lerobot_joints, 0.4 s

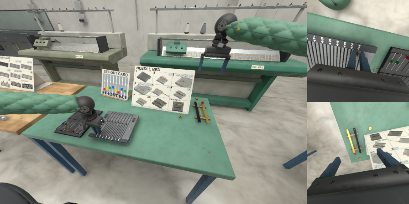R joints 108 41 -92 95 -76 98 -125, 803 -184 369, 0 0 -100, 0 100 0, 110. L joints -26 102 7 137 83 -69 51, 479 433 57, -1 0 -100, 1 100 0, 12. Torso joints 668. Base. Head 12 37. Camera 147 20 591, 78 16 -60, 20 -98 0
{"right_j1.pos": 108.1, "right_j2.pos": 41.0, "right_j3.pos": -91.9, "right_j4.pos": 95.4, "right_j5.pos": -75.8, "right_j6.pos": 98.4, "right_j7.pos": -124.9, "right_grip.pos": 100, "left_j1.pos": -25.9, "left_j2.pos": 102.2, "left_j3.pos": 6.5, "left_j4.pos": 136.8, "left_j5.pos": 82.7, "left_j6.pos": -68.6, "left_j7.pos": 51.0, "left_grip.pos": 11, "t1.pos": 667.6, "forward.pos": 0.0, "left.pos": 0.0, "turn_left.pos": 0.0, "pan.pos": 11.6, "tilt.pos": 36.6}

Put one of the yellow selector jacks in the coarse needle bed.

{"right_j1.pos": 108.0, "right_j2.pos": 41.0, "right_j3.pos": -92.0, "right_j4.pos": 95.4, "right_j5.pos": -75.8, "right_j6.pos": 98.3, "right_j7.pos": -124.8, "right_grip.pos": 100, "left_j1.pos": -14.9, "left_j2.pos": 96.6, "left_j3.pos": 0.3, "left_j4.pos": 136.3, "left_j5.pos": 83.5, "left_j6.pos": -75.2, "left_j7.pos": 47.8, "left_grip.pos": 11, "t1.pos": 668.4, "forward.pos": 0.0, "left.pos": -0.1, "turn_left.pos": 0.0, "pan.pos": 11.6, "tilt.pos": 36.6}
